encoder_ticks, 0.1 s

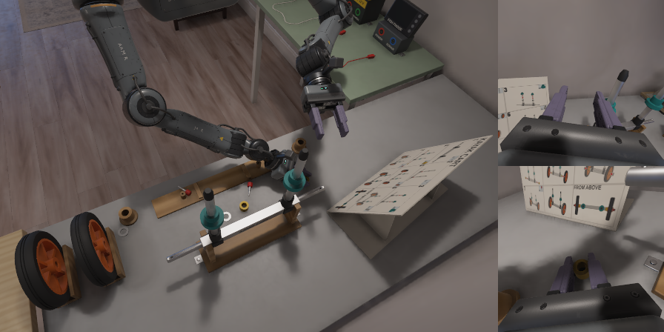R joints 44 6 -100 61 14 -16 -118, 539 153 23, 61 64 -47, 72 -69 0, 28. L joints 24 43 -48 122 13 -41 -138, 584 115 352, 93 -33 -17, -33 -94 0, 50. Torso joints 575. Base. Camera 866 -291 885, -45 29 -84, 48 88 4
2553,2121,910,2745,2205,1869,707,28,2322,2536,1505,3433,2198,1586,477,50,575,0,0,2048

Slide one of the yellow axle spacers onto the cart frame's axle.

2568,2157,924,2814,2182,1839,721,0,2322,2535,1504,3433,2198,1586,476,50,575,0,0,2048
